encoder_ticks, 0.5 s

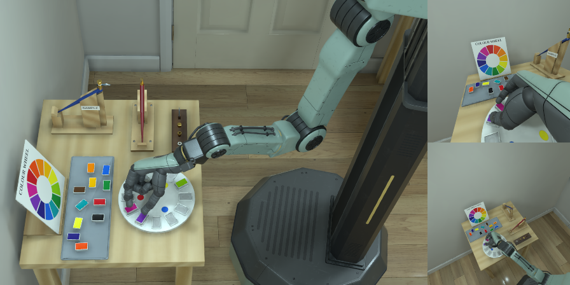R joints -41 6 117 -13 -72 71, 534 376 55, 18 64 -75, 96 -29 -2, 11, tips 20 35 149, 20 78 151, 8 52 88, -13 48 79. Torso joints 550. Camera 279 1141 1460, 6 -58 -81, -98 -18 6
1584,2113,3382,1900,1225,2851,11,20,35,149,20,78,151,8,52,88,-13,48,79,550

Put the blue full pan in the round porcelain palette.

1808,2183,3317,2174,1199,2491,11,19,34,149,20,77,150,8,53,90,-13,48,79,550
